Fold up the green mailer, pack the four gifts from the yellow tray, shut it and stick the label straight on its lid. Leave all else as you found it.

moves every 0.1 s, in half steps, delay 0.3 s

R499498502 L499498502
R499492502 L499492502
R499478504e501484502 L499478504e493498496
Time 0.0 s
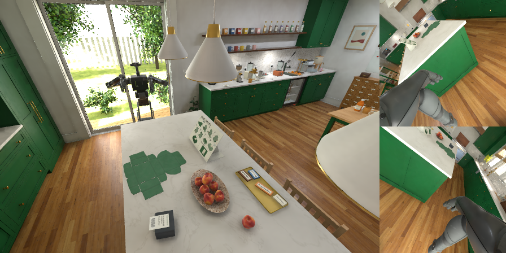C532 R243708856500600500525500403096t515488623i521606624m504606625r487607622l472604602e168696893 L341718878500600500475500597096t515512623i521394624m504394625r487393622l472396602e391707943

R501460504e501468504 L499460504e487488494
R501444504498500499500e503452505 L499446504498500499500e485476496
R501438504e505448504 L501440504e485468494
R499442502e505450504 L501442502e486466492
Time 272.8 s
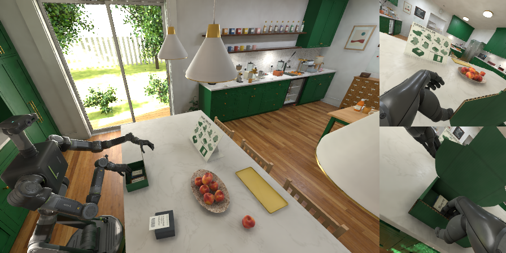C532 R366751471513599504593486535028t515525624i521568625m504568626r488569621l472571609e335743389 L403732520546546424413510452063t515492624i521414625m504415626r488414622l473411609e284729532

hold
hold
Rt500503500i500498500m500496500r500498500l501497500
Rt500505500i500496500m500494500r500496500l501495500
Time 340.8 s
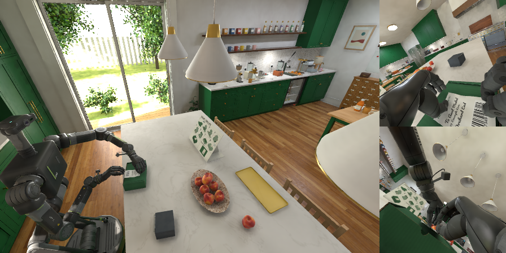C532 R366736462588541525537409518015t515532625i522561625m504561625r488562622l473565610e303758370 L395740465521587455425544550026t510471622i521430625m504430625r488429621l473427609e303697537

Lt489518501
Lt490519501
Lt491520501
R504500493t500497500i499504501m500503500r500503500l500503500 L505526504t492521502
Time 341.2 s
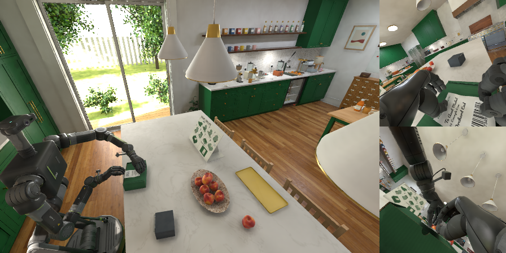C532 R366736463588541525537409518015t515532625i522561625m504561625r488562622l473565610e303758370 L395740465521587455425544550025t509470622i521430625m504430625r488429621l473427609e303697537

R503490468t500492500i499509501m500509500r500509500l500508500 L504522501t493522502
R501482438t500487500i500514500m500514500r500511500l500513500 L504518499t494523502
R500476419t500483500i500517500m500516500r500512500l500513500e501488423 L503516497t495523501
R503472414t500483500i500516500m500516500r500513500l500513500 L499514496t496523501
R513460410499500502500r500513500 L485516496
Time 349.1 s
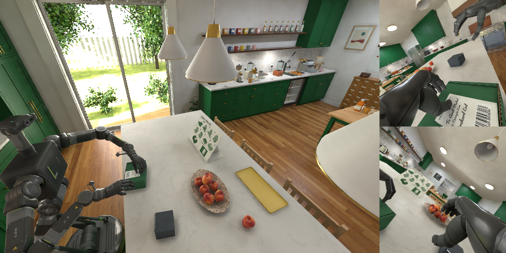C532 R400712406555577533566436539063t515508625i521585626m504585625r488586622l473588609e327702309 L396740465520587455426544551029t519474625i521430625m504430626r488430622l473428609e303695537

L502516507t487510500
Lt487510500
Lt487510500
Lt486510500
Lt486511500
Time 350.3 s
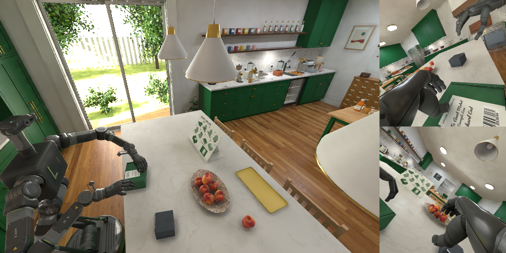C532 R401712406555577533566436539063t515508625i521585626m504585625r488586622l473588609e328702309 L398739466520587455425543551032t508478624i521430625m504430626r488430622l473428609e304695536

L412498482497528497500t510491500
L414502482497528497500t508493500
L429504486499522498500t504496500e470514519
L460500493498512499500
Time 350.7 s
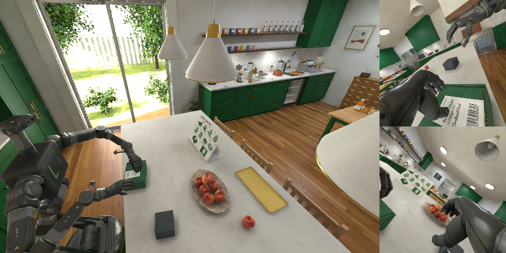C532 R401712406555577533566436539063t515508625i521585626m504585625r488586622l473588609e328702309 L388736464516587453433545559039t507484624i521430625m504430626r488430622l473428609e299694541

hold
hold
hold
L498506499
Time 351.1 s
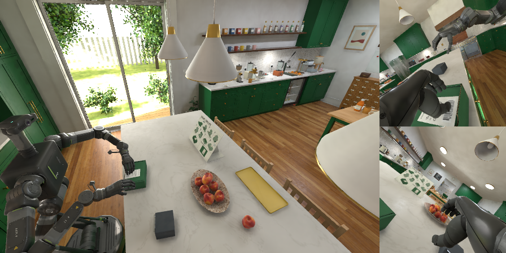C532 R401712406555577533566436539063t515508625i521585626m504585625r488586622l473588609e327702309 L375737461511586450442547567032t515477624i521430625m504430626r488430622l473428609e293697545

L498514499
L498520499
L498520501
L498520501
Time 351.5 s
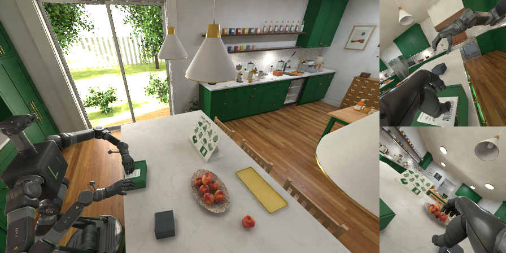C532 R401712406555577533566436539063t515508625i521585626m504585625r488586622l473588609e328702309 L375737461510586449442547567031t515477624i521430625m504430626r488430622l473428609e293698544

L498522499
hold
L497516497t498505501
Lt498508502
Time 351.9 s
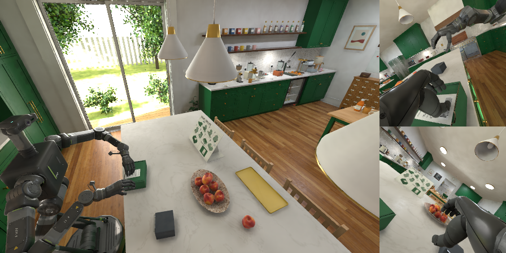C532 R401712406555577533566436539063t515508625i521585626m504585625r488586622l473588609e328702309 L375740461511585449442547567029t515475624i521430625m504430626r488430622l473428609e293700544

L501514498t498509502
L511512499t497511502
L520512502t497512502
L527512501t495513502
L530512504t492512502
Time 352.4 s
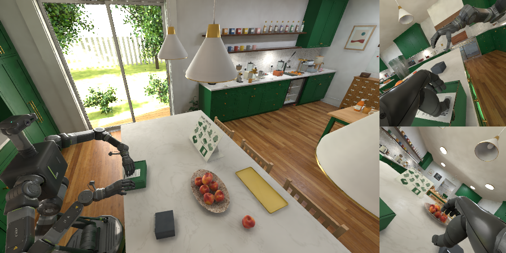C532 R401712406555577533566436539063t515508625i521585626m504585625r488586622l473588609e328702309 L375741461511586449442547567025t517470623i521430625m504430626r488430622l473428609e293701543

L531512507t491513502
L531512509t489513502e519504485
L523512508t488513501
Lt487513501
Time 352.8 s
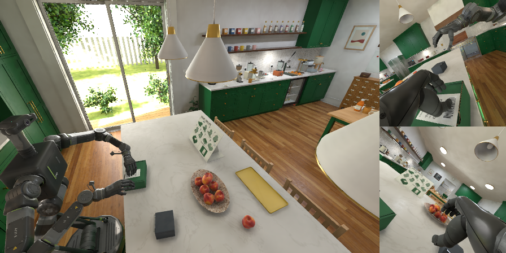C532 R400712406555577533566436539063t515508625i521585626m504585625r488586622l473588609e327702309 L378740461510586449442547567028t521473624i521430625m504430626r488430622l473428609e296702541

Lt486513500
L503516505t485513500
Lt484514500
L502502507t484520499i500495500m500495500r500495500l500495500
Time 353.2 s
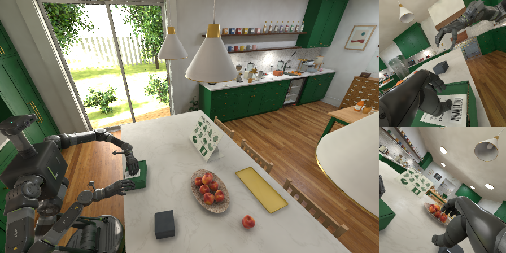C532 R400712406555577533566436539063t515508625i521585626m504585625r488586622l473588609e328702309 L382740461510585449442547567029t520474624i521430625m504430626r488430622l473428609e298701539

L502476509t484527498i500489500m500489500r500489500l500489500
L496450515t487534496i500485500m500485500r500487500l500486500
L487432525502498501500t494529496r500489500
L474430547502492501500t507503500l500495500
L461442572504486501500t511488503e444448551
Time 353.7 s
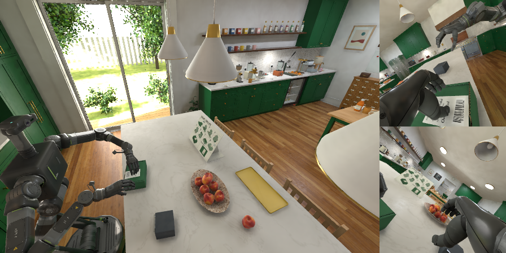C532 R401712406555577533566436539063t515508625i521585626m504585625r488586622l473588609e328702309 L383737462510586450442546567053t506491624i521423625m504423626r487422622l473420610e298700540

L453456595503482503500t511484503e426454556
L453462603503482503500l500499500e419460552
L452468605505482504500l500500499e417468545
L453468603505482504500t501498500e416468539
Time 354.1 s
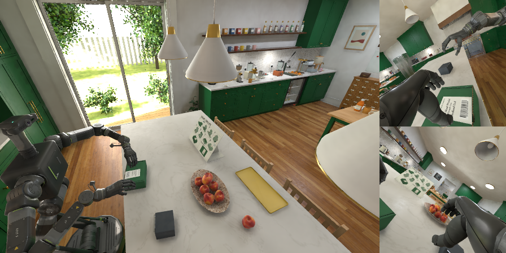C532 R401712406555577533566436539063t515508625i521585626m504585625r488586622l473588609e328702309 L378726472513587452438545564070t511499624i521414625m504415626r487414622l473412610e292692547

L452468605505480504500
L453468603505480504500l500499500
L453468603505482504500l499500500
L453468603505482504500l499499499
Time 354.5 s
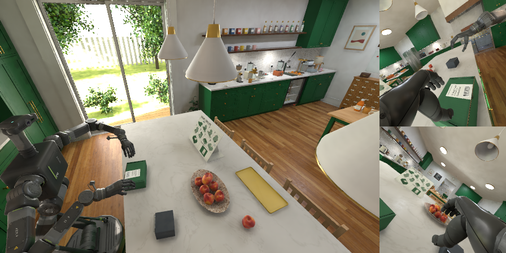C532 R401712406555577533566436539063t515508625i521585626m504585625r488586622l473588609e328702309 L369720493517589457429541557063t515492624i521414625m504415626r487414622l473415610e276685556

L453468603505482504500l499498499e424480512
L453470601505482504500e429482507
L462474583503484503500e447486504
L479486546l500499500e470490502
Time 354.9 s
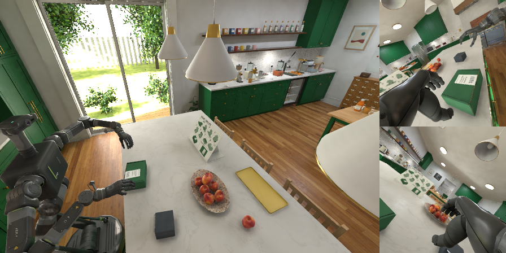C532 R401712406555577533566436539063t515508625i521585626m504585625r488586622l473588609e328702309 L361714513520590462421538549062t515492624i521414625m504415626r487414622l473415610e260681561

Le492496500
hold
hold
hold
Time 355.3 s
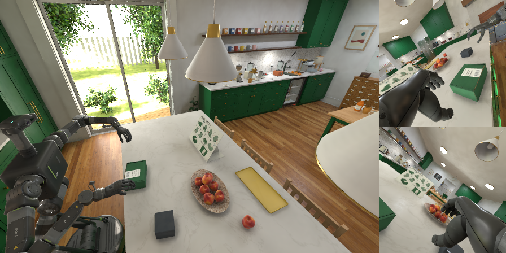C532 R401712406555577533566436539063t515508625i521585626m504585625r488586622l473588609e328702309 L354710526522591465417536542062t515492624i521414625m504415626r487414622l472412609e249678562

hold
hold
hold
hold
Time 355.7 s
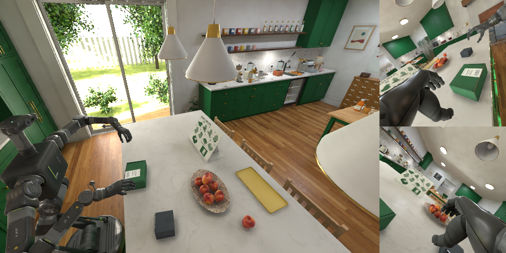C532 R401712406555577533566436539063t515508625i521585626m504585625r488586622l473588609e328702309 L355710526522591465417536542062t515492624i521414625m504415626r487414622l472412609e249678562

hold
hold
hold
hold
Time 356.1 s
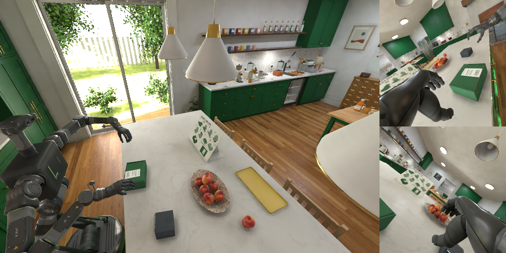C532 R401712406555577533566436539063t515508625i521585626m504585625r488586622l473588609e328702309 L355710526522591465417536542062t515492624i521414625m504415626r487414622l472412609e249678562

hold
hold
hold
hold
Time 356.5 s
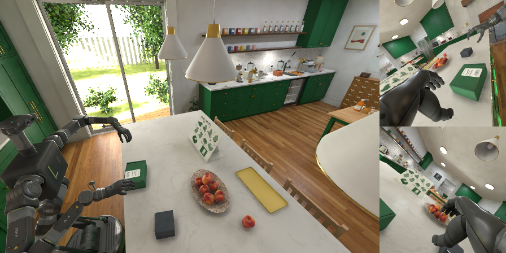C532 R401712406555577533566436539063t515508625i521585626m504585625r488586622l473588609e328702309 L355710526522591465417536542062t515492624i521414625m504415626r487414622l472412609e249678562

done
